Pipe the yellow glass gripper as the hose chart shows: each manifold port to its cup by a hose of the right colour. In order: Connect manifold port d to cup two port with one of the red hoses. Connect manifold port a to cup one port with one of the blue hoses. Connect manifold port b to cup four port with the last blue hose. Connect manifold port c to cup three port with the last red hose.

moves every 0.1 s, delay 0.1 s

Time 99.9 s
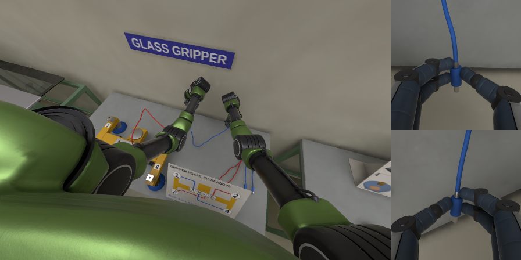C560 R563701371500600500428501569008t500488643i512513646m488512646e554623299 L494686401500600500408500538007t500513643i512489646m488488646e475637315

R500469498e500466503 L500469499e501468503
R500469498e500466503 L500469499e501468503
R500469498e500466504 L500470499e501468503
R500469498e500466504 L500469498e501468503
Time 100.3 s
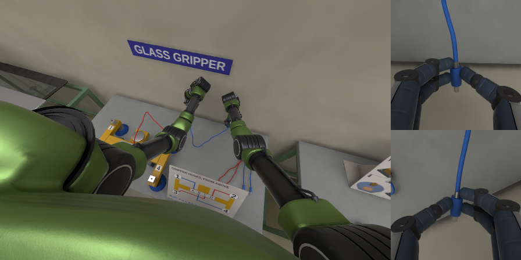C560 R563701371500600500428501569008t500488643i512513646m488512646e554623299 L494686401500600500408500538007t500513643i512489646m488488646e475637315

R500470498e500466504 L500470498e501468503
R500473498e500464505 L500473498e501468502
R500478498e500466506 L500479498e501471503
Re500474506 L500486499e501479503
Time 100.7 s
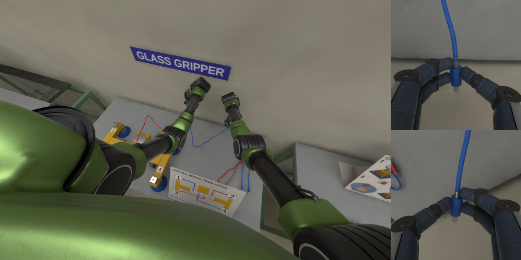C560 R563702371500600500428501570008t500488643i512513646m488512646e554623300 L494686401500600500408500538007t500513643i512489646m488488646e475637315

hold
R501496498
hold
hold
